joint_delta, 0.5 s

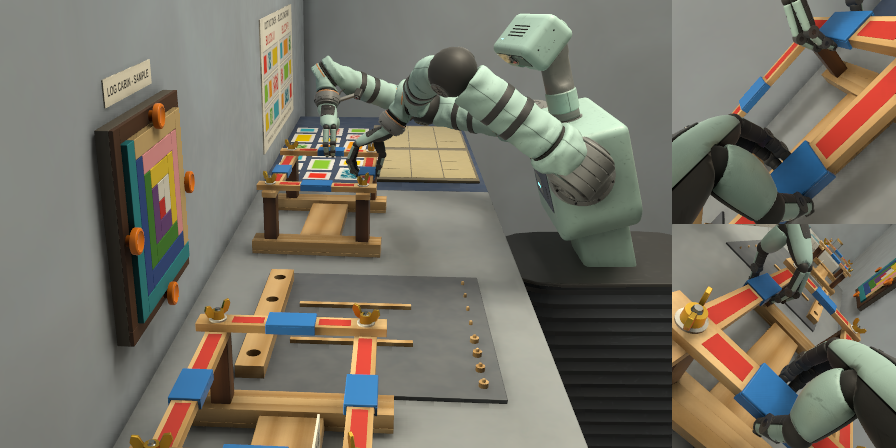R joints 92 57 -43 64 150 -115 -16, 618 -211 156, -4 0 -100, 4 100 0, 31, tips 13 18 105, 17 61 105, 3 62 104. L joints 142 34 -103 101 107 -78 120, 527 -60 146, 2 0 -100, -100 2 -2, 31, tips 12 -16 104, 18 -59 105, 4 -60 105. Torso joints 132. Base. Camera 486 1663 625, 6 -94 -33, -100 -6 0

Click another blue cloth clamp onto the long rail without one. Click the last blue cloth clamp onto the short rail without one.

R500504501504504499502485t507548472i499467485m501483494 L502500502498505498498485t508451473i499533484m500519493 T501 B500500500
